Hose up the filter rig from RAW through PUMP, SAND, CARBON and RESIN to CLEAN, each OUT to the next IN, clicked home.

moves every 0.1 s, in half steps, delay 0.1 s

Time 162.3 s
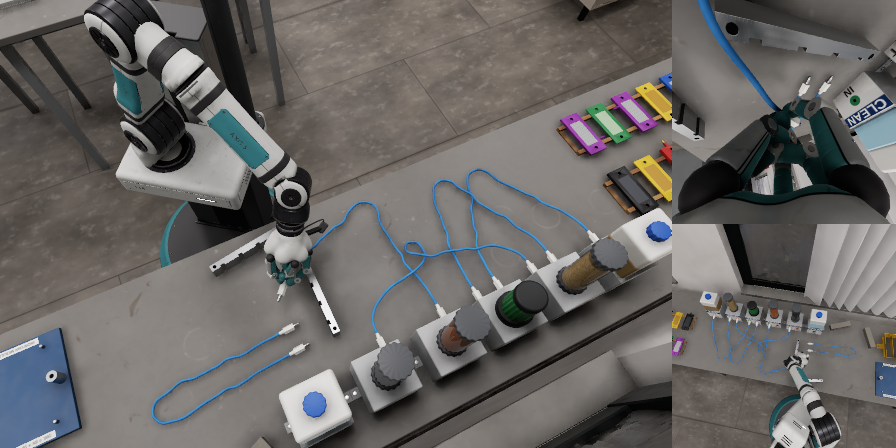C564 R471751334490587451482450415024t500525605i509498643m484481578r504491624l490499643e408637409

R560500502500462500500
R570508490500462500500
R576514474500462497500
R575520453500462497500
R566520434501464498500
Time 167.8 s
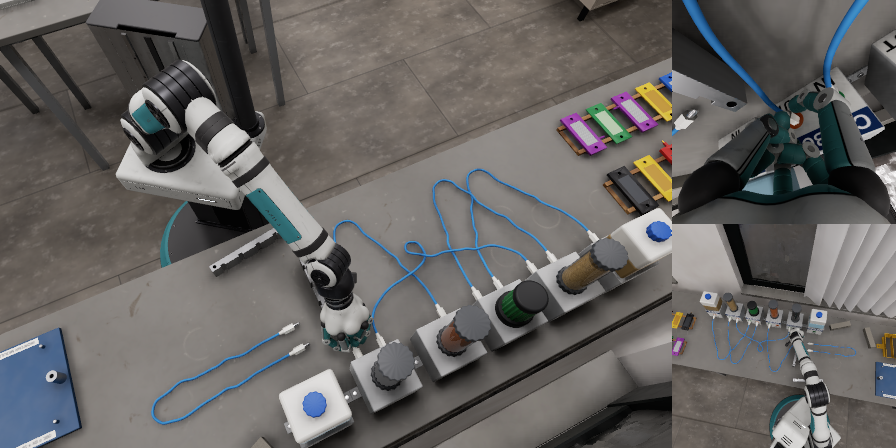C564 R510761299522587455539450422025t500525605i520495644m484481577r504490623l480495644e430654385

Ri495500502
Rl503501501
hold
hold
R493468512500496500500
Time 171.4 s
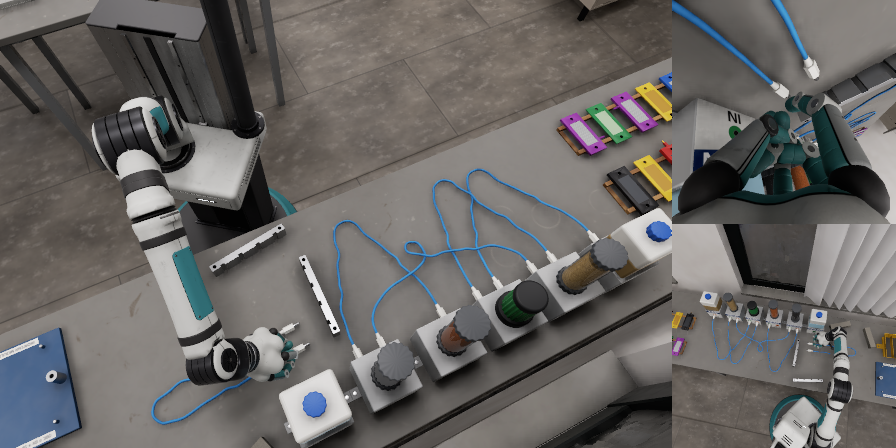C564 R473758295544586525575450543025t500525605i515495646m484481577r504490623l484495647e410659365

R499544504
R500550503499500502500
R499540502
R498530503
R499518502
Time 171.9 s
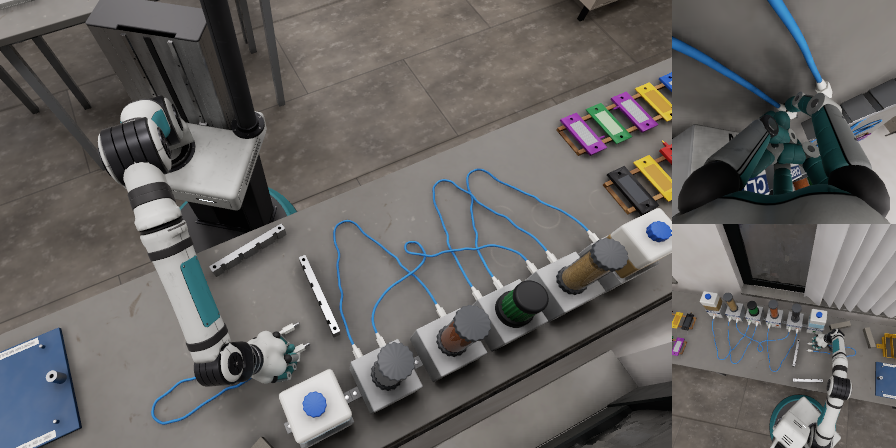C564 R473769296543587525576450543025t500525604i515495646m484481577r504490623l484495647e412662362

R499508502
Ri500497501l499497501
Ri500495502l499495502
Ri500492503l498493503
Ri489498499l510498500
Ri478504486l522505486
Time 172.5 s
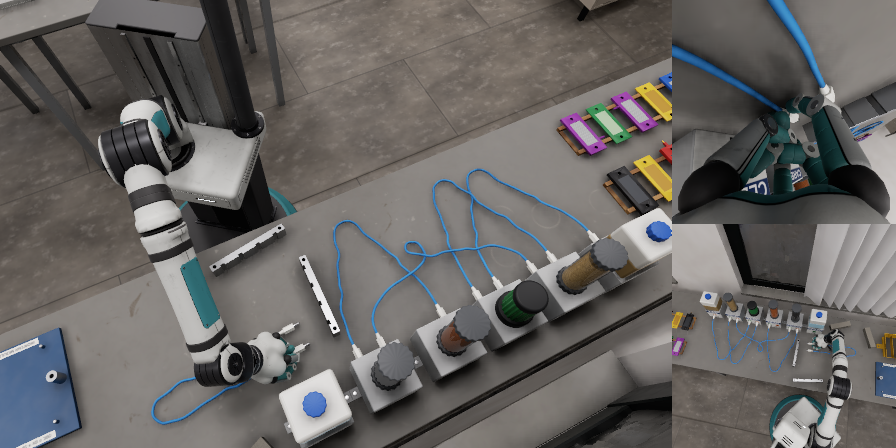C564 R473770296543587524575450543025t500525605i515497647m484481577r504490623l485496647e412663361

Ri480504486
Ri487502490l513501490
Ri487499492l513498492
hold
Rl513498492
Ri487500492
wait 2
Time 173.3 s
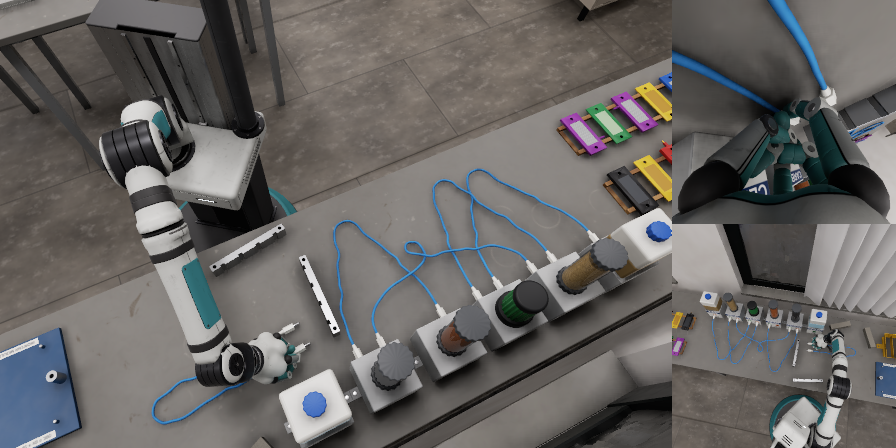C564 R473771296543587524576450543025t500525604i509499643m484481577r504490623l490499644e412663361

R495474504500504500500
R491450506500508500500
R489444512498518499500
R488456516500530500500
R489464519500536500500
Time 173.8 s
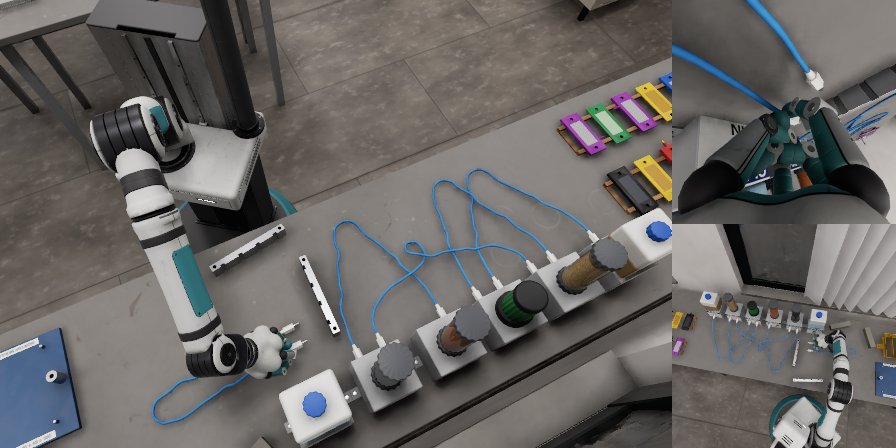C564 R472761297546587518581450532025t500525605i509498644m484481577r504489623l490498644e409655368

R490466517500536500500
R491464518500536500500
R492464521500536500500
R485472521500538500500
R479480519500538500500
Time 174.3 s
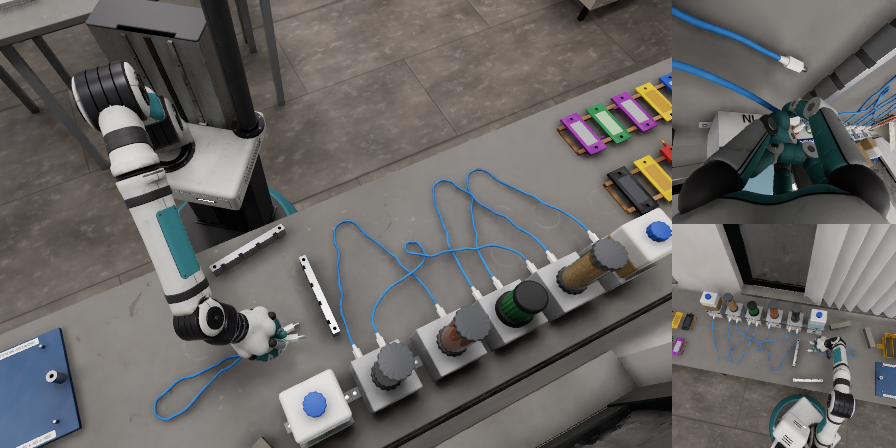C564 R469753301550587503587450506025t500525605i509498644m484481577r504489623l490498644e405647378

R471490519500536500500
R469500519500536500500
R472508517500536500500
R479514515500536500500
R492518507500536500500
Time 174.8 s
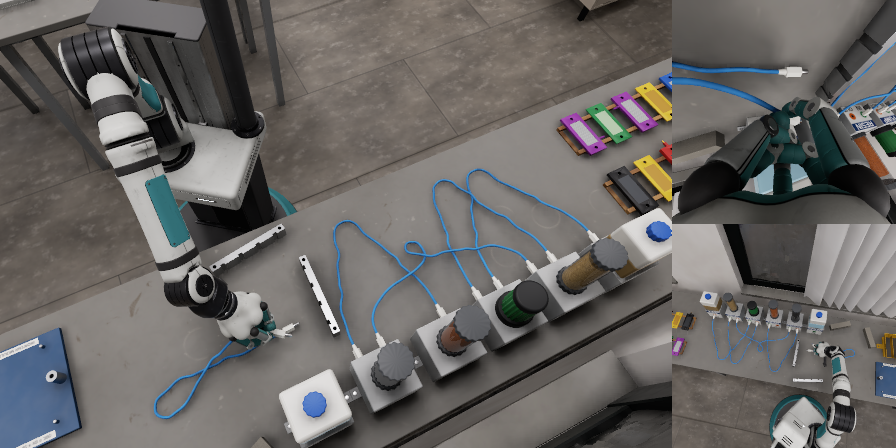C564 R462754305547587484582450473025t500525605i509498644m484481577r504489623l490498644e400640391

R506518499500538500500
R515516494500538500500
R519514491499536502500
R520512490499536502500
R522510487500536500500
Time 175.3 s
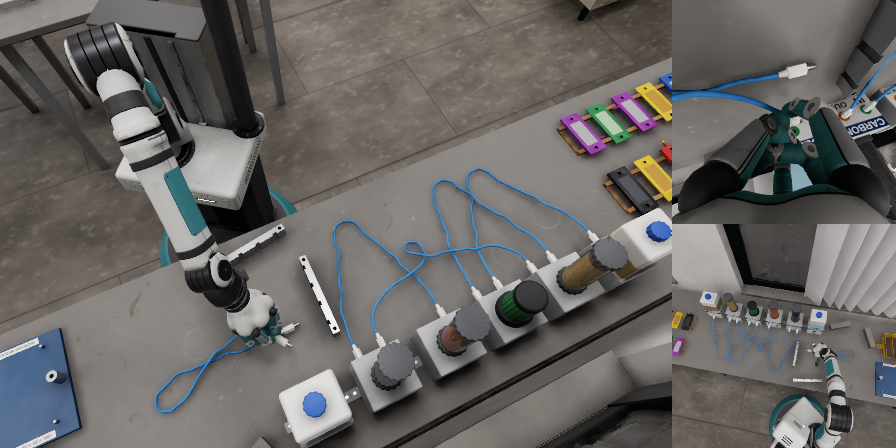C564 R466759302539587469569451447025t500525604i509498644m484481577r504489623l490498644e403640392

R523510489500536500500
R521508488498534499500
R521504488498530499500
R521504488500530500500
R521502485500530500500
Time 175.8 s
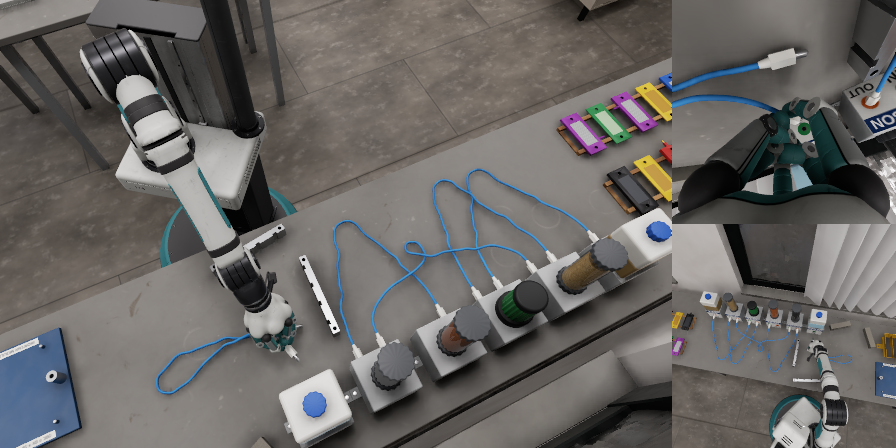C564 R471761299529587460552450430025t500525605i509498644m484481577r504489623l490498644e408642390

R522500477498526499500
R523500469498520499500
R519500471500512500500
R512498477
R505498486
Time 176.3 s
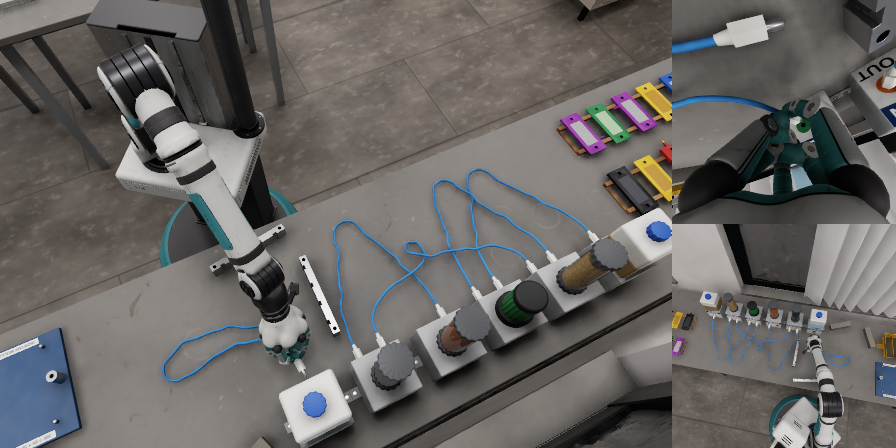C564 R478762291521587455539450422025t500525605i509498644m484481577r504489623l490498644e415646385

R501496496498500499500
hold
hold
R498498503
hold
hold
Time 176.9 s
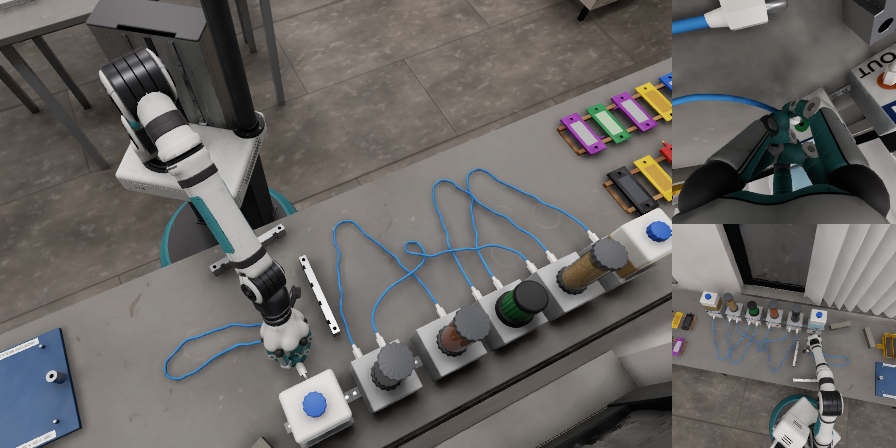C564 R478762290522586454538450423025t500525606i509498644m484481577r504489622l490498644e415647384

hold
hold
hold
R498496503
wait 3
R500496497501504498500
R502496491503506500500
R502498491503504500500
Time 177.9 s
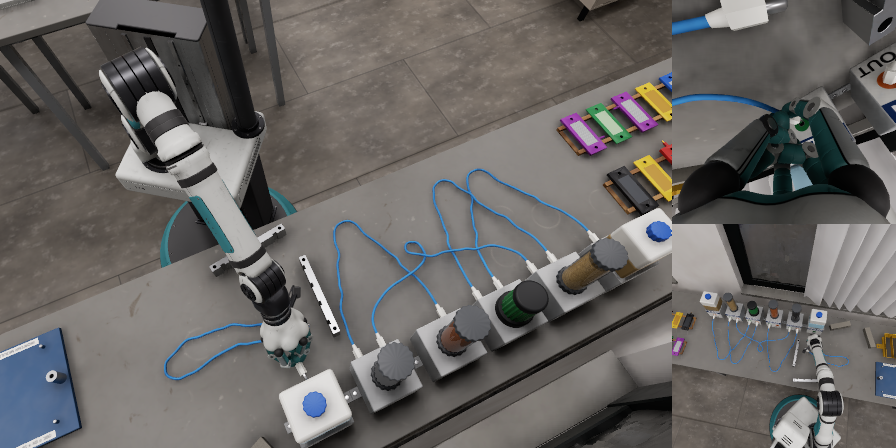C564 R478761290522586455537450422025t500525605i509498644m484481577r504489623l490498644e415647384

R502498494
R502496494
R503496492
R507494490498502499500
R511492486498504499500
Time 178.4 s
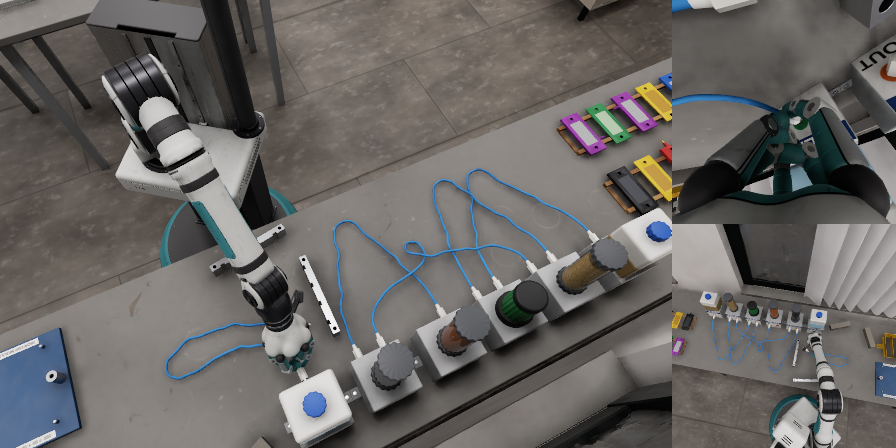C564 R479761287521587455536451421025t500525605i509498644m484481577r504489623l490498644e416648383

R513490480
R514490471
R515488466
R515490466
R517490463
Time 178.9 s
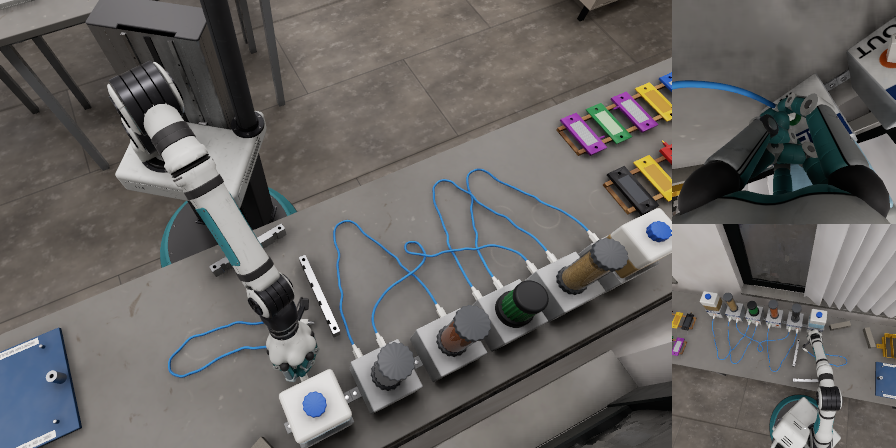C564 R481760283520587455535451420025t500525604i508489644m484481577r504489623l490490644e418650380

R520492460
R516494465
hold
hold
hold
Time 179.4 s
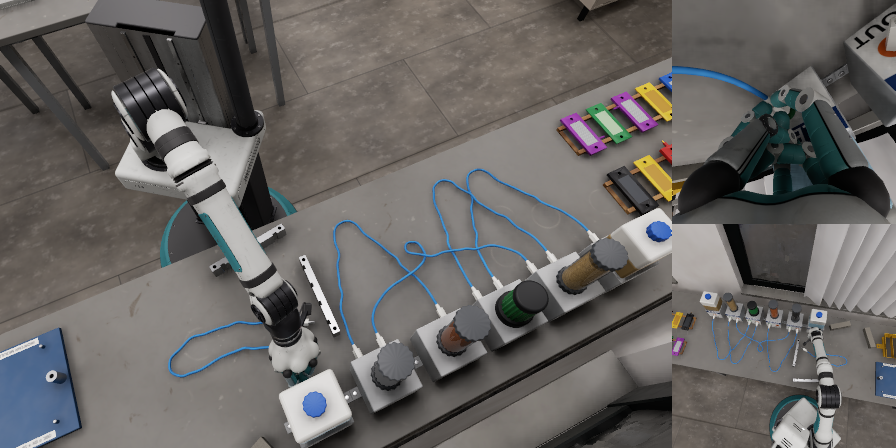C564 R483759280519588457535453419025t500525605i507478644m484481577r504489622l490478644e419653377

hold
hold
R516498465
R519498457
R518498459
R519500461
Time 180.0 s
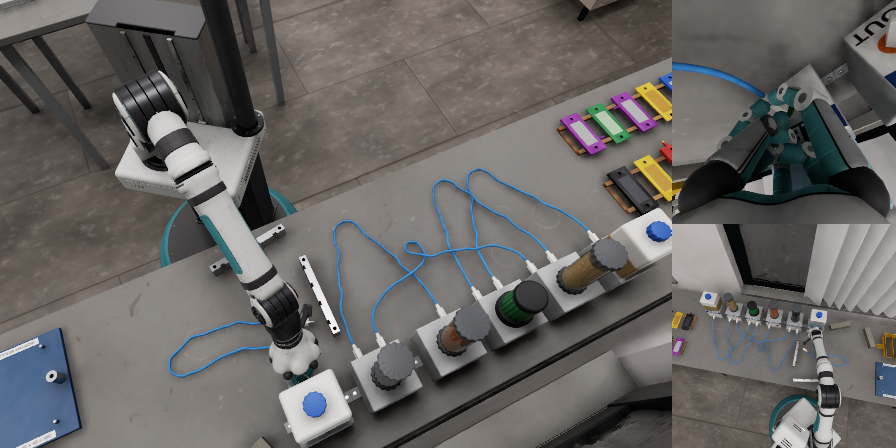C564 R483759279519589457535454419025t500525605i507474643m484481577r504489622l489475644e420653377

hold
hold
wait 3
R520502463
hold
R502504497500500500500
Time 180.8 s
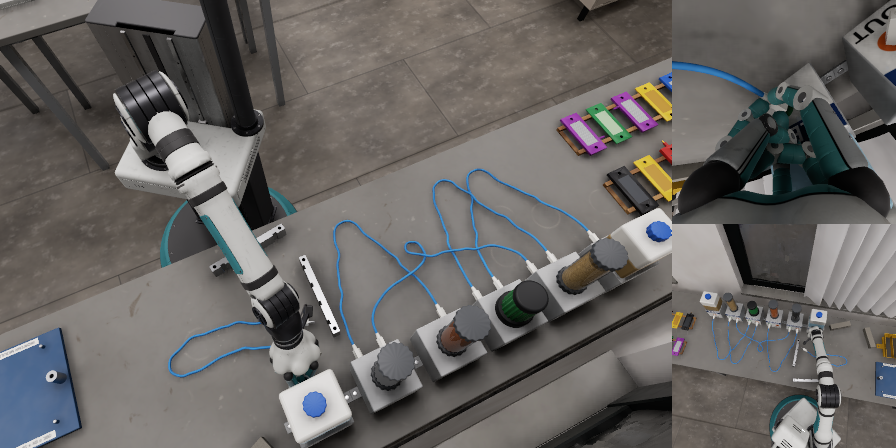C564 R483758279518588457535453419026t500525605i507474643m484481577r504488622l489474644e420654376

hold
hold
R508498483
hold
hold
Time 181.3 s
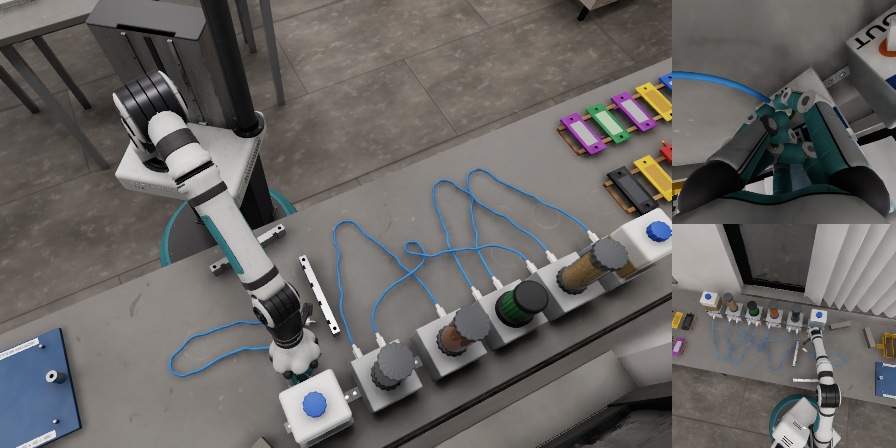C564 R483759280517589459535455418025t500525605i508483644m484481577r504489622l490483645e420653377

R509502482489498494500
R509506482486498492500
R500512500489498492500
R492518517
R494516515
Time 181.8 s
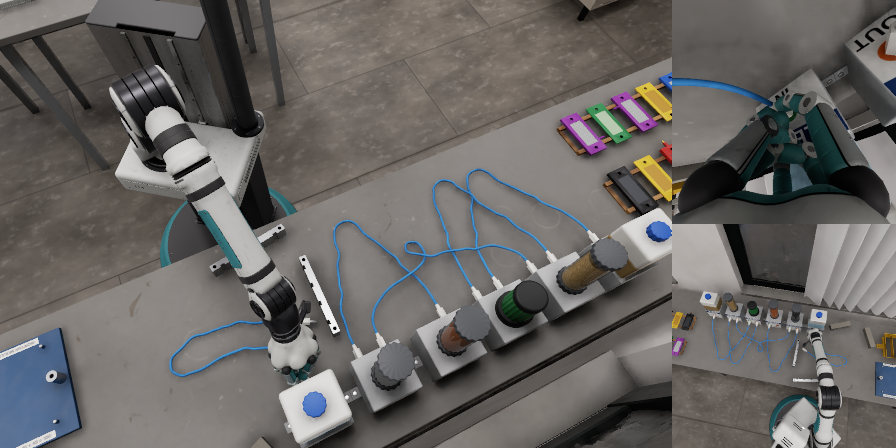C564 R482760283521586454534449421025t500525604i508492643m484481577r504489622l489493644e418651380

hold
Ri489503493l514500492
hold
Ri504499500l498499498
Ri511497500l489497500
Rl489497500
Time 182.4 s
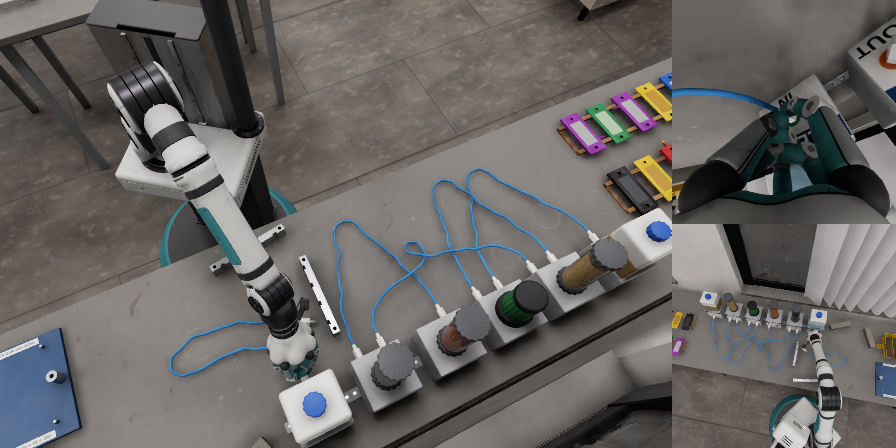C564 R482761283521586453534449421025t500525604i508495643m484481577r504489622l489496643e418650380

Ri511497500l489497499
Ri505499502l495499501
Ri500501503l502501503
Ri496503503l508503502
Ri496502502l508502502
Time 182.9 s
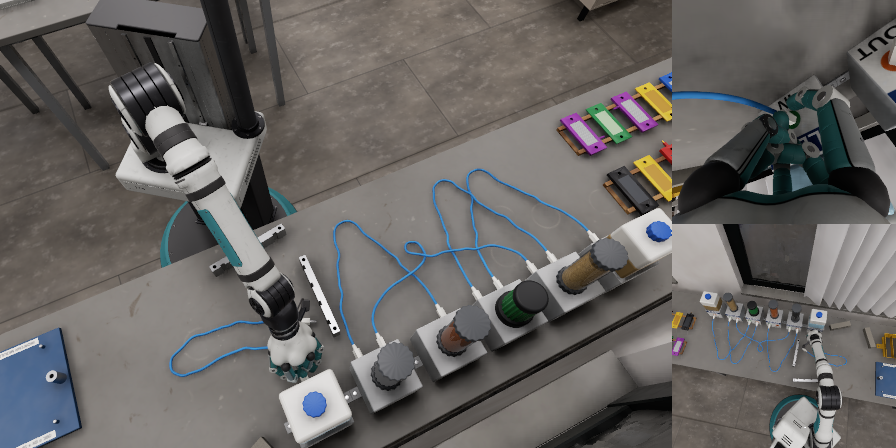C564 R482762283521586453534449421026t500525605i520492644m484481577r504488622l477493644e418650380

Ri497502501l505501501
hold
Rl502501501
hold
Rl502502501
R498492503l502502500
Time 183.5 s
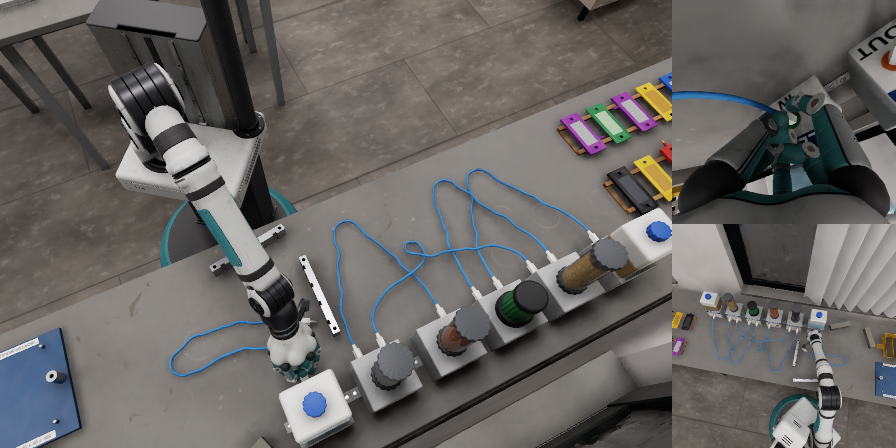C564 R482762283521586453534449421025t500525604i516495646m484481577r504488622l484495647e418650380

R493468512500498500500l503502499
R489444522500492500500l503502497
R485448526499478502500l501501497
R485468526500468500500l499499499
R485482526500462500500l498498501
